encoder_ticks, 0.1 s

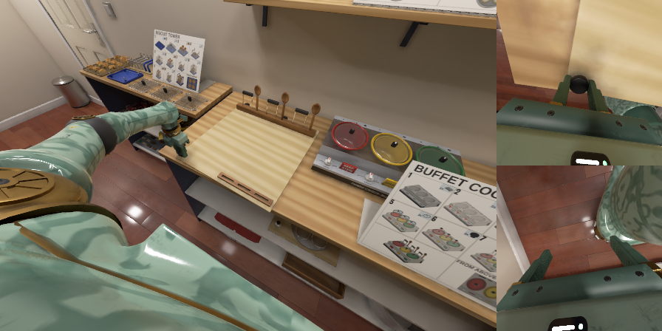R joints 29 29 -128 52 -117 20 -128, 84 -324 558, -26 0 -97, -1 100 0, 110. L joints 54 58 -68 47 106 -80 5, 442 585 877, 0 0 -100, -6 -100 0, 32. Torso joints 429. Base. Head 30 50. Camera 105 39 1461, 56 32 -77, 50 -87 0
2372,2377,592,2644,712,2278,588,110,2659,2711,1278,2583,3259,1138,2110,32,429,0,0,2048,2390,2617

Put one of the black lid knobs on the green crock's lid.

2373,2377,592,2644,712,2278,588,110,2663,2719,1278,2598,3260,1130,2128,0,429,0,0,2048,2390,2617
